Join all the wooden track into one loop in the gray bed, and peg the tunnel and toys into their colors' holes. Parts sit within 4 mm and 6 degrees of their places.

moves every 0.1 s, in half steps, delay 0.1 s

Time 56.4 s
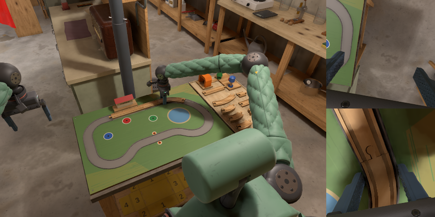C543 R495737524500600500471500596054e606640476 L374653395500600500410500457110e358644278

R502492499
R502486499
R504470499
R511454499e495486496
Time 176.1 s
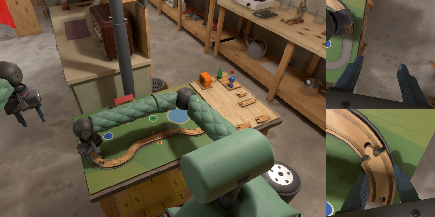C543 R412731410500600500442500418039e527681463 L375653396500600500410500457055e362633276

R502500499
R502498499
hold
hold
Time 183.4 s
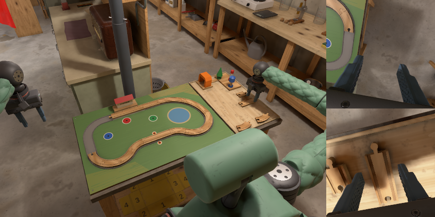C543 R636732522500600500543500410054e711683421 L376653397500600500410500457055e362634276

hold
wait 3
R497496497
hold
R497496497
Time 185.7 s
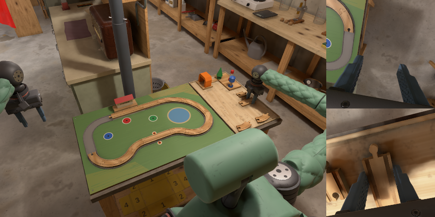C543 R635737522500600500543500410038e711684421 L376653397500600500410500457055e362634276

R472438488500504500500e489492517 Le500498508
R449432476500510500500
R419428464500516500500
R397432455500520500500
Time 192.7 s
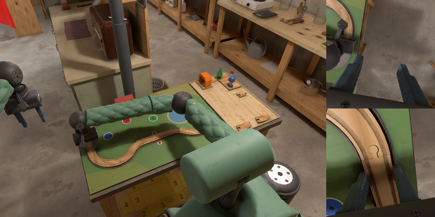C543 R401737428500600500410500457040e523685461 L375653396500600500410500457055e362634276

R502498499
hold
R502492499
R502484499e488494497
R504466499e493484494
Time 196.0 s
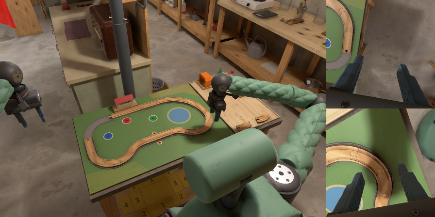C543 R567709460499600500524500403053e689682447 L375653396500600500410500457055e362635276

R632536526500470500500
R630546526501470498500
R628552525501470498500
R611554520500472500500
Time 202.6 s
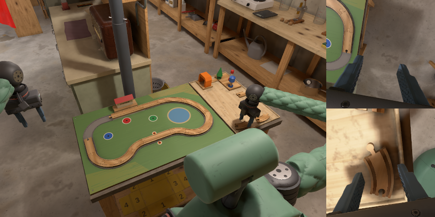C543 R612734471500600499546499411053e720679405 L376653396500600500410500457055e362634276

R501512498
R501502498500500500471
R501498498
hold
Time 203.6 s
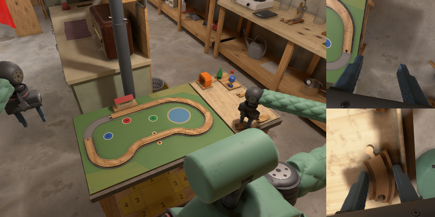C543 R612737471500600499546499411039e720679405 L376653396500600500410500457055e362634276

R497470497
R492452498502502501500
R472438496500506500500
R448434493500512500500
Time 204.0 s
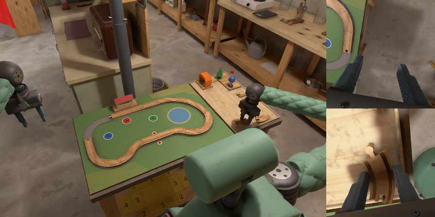C543 R611730471500600500545500411039e719679405 L376653396500600500410500457055e362634276

R415434492500520500500
R388434490500528500500e428516616 Le500498508
R374436488500530500500
R370440487500530500500
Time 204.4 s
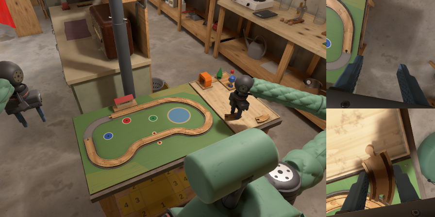C543 R591716469500600500530500405039e710682422 L376653397500600500410500457055e362634276

R371458485500532500500
R371472485500532500500e384502616
R371486485499532502500
R370494487499532502500
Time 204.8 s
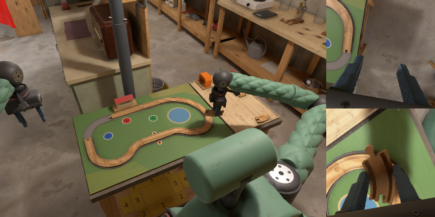C543 R563709467501600500507500400039e688683448 L375653397500600500410500457055e362634276

R370498487499532502500
R371498485500532500500
R369498484502532501500e365496571
R370498487502532501500
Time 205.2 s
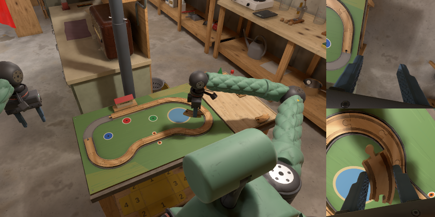C543 R535709464501600499483500401039e661683467 L375653396500600500410500457055e362635276

R372496487501532502500
R372498487499532502500e365492541 Le499498510
R370498487499532502500e368458532
R372498487501532502500e374454523
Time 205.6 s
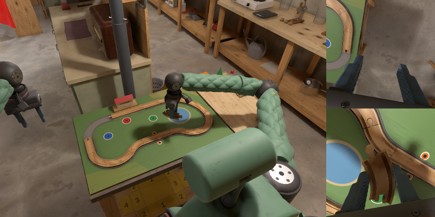C543 R507709462501600499461500408039e632681478 L375653396500600500410500457055e361634276

R372496487501532502500
R372496487499532502500
R372496487499532502500
R374496488501532502500
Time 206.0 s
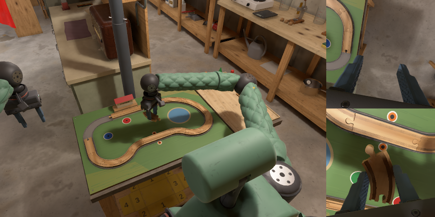C543 R479709460501600499440500420039e604674483 L375653396500600500410500457055e361634276

R372496489502532501500e369488491
R374496488502532501500
R372496487501532502500
R372496489501532502500
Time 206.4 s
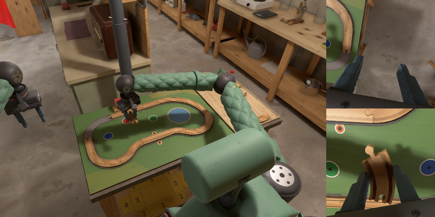C543 R451709457501600500423501437039e577671481 L375653396500600500410500457055e362634276

R374496490501532502500e371496464
R372496489501532502500e373492456
R374498490501530502500e373496450
R376504490501530502500e369504443
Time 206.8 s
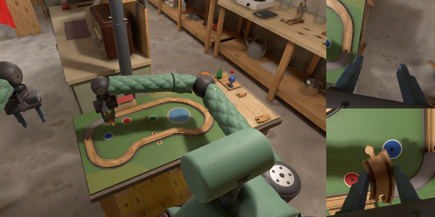C543 R422709455501600499410500457039e550669474 L375653396500600500410500457055e362634276

R378516491501530502500e375510436
R386532491501530502500e382518432
R408542494501524502500
R436548498501516502500
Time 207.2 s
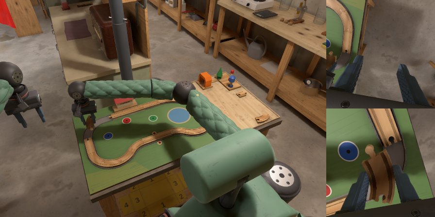C543 R396714452501600499403501477039e525670462 L375653396500600500410500457055e362634276

R468552501501510502500
R491552502
R501544502
R502536501
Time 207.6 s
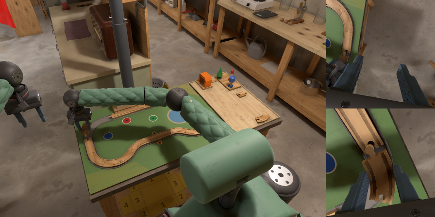C543 R390726452500600500401500483039e517676457 L375653396500600500410500457055e362634277

R502524501e488516490
R502512501
hold
R504498499
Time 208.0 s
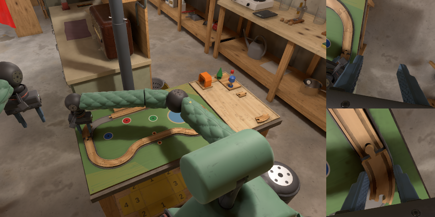C543 R389731452500600500401500483039e517678457 L375653396500600500410500457055e362634276

hold
hold
hold
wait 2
R505496497
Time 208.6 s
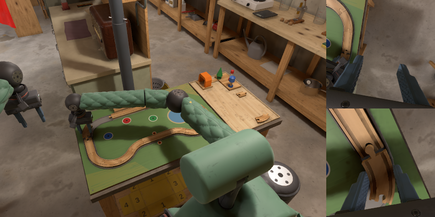C543 R390731453500600500401500483039e517679457 L375653396500600500410500457055e362634277

hold
R504496499
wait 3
R502498499
R504500499
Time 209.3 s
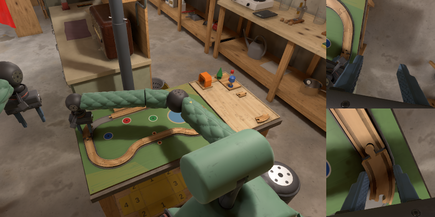C543 R390731453500600500401500483039e517679457 L375653396500600500410500457055e362634277

R504504499
R502506501
R502508499
R502510499
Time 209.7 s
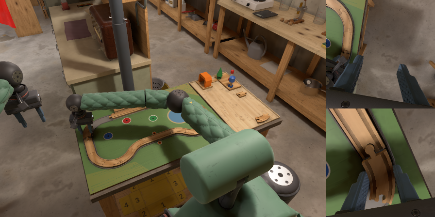C543 R390732453500600500401500483039e517680457 L375653396500600500410500457055e362634277

hold
hold
R502496499
hold
R502498499
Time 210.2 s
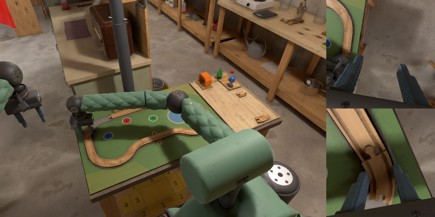C543 R390734453500600500401500483039e517681457 L375653396500600500410500457055e362634277

R504502499
R504506499
R504504499
R502502499500500500515
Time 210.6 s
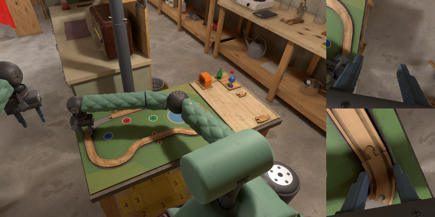C543 R390735453500600500401500483039e518681457 L375653396500600500410500457055e362634277

hold
hold
hold
hold
R502492499
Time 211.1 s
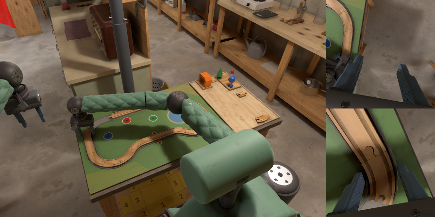C543 R390736453500600500401500483054e518682457 L375653396500600500410500457055e362634277

R502484499
R504468499
R513450500500498500500
R532438503500492500500e516470509
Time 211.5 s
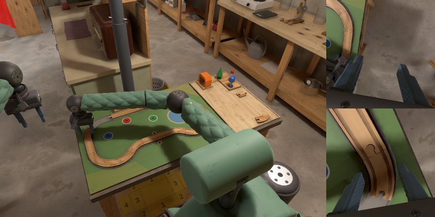C543 R391732453500600500401500483054e518680457 L375653396500600500410500457055e362634277

R556432508500488500500e537470523
R588432513500482500500e567476541
R614430515500474500500e591478552
R631436516500470500500e605480554
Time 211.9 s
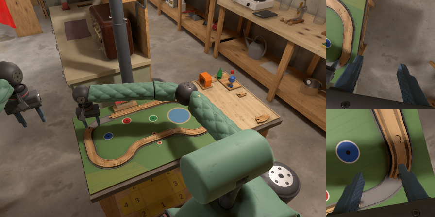C543 R405718455500600501404500472054e528673464 L375653396500600500410500457055e362634277

R635440517500470500500
R633456516499470498500
R633474516499470498500
R633488516499470498500e613510533
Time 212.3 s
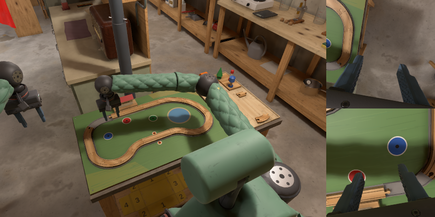C543 R433708458499600501413500451054e554669475 L375653396500600500410500457055e362635276

R634496519498470499500e617510528
R637498517498470499500
R633500516499470498500
R635498517501468498500
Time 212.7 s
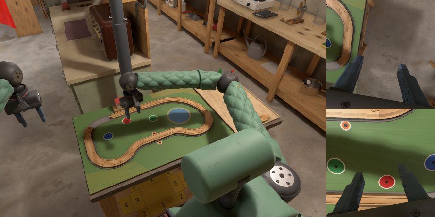C543 R461707461499600500425500434054e581670481 L375653396500600500410500457055e362635276

R635498517501468498500e624512503
R635498517498470499500
R635498517498470499500
R633498516499470498500
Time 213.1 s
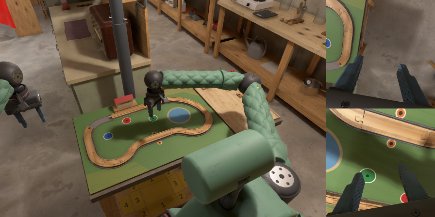C543 R489707465499600500442500418054e609673482 L375653396500600500410500457055e362635276

R635500517499470498500e628514477
R635500517501470498500e630512469
R635498517500470500500e624514461
R635500517498470499500e626514454
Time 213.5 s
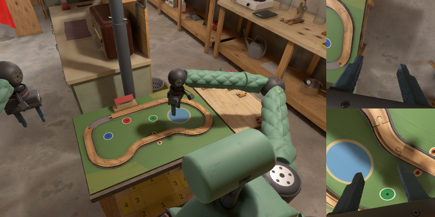C543 R517707468499600501462500408054e637675477 L375653396500600500410500457055e362635276

R636498519499470498500
R632498518501470498500
R635498517500470500500
R633498516500470500500
